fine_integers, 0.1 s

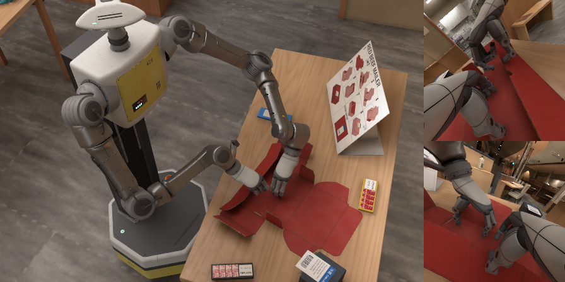R 546 81 50, 11 25 -96, 99 -4 11, 14, tips 16 29 122, 17 73 124, 7 47 80, -11 43 71. L 602 162 17, 1 -1 -100, -13 99 -1, 75, tips 11 -5 133, 25 -97 135, 6 -96 134, -11 -97 131. Base. Camera 1035 -786 1592, -39 49 -78, 82 57 -5
54627,8107,5047,-21634,-21054,-3884,1444,1620,2922,12187,1747,7298,12367,703,4674,8048,-1058,4341,7087,60175,16215,1738,-1963,31264,-101,7539,1112,-460,13321,2451,-9676,13492,596,-9562,13432,-1121,-9716,13110,0,0,0

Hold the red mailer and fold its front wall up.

54086,7998,4202,-21680,-21076,-3815,3065,1316,1319,12621,1729,7295,12367,699,4670,8053,-1056,4341,7098,59833,16445,83,-1910,31384,-9,7348,1116,-597,13347,2465,-9513,13580,616,-9604,13516,-1125,-9699,13110,4,-3,0
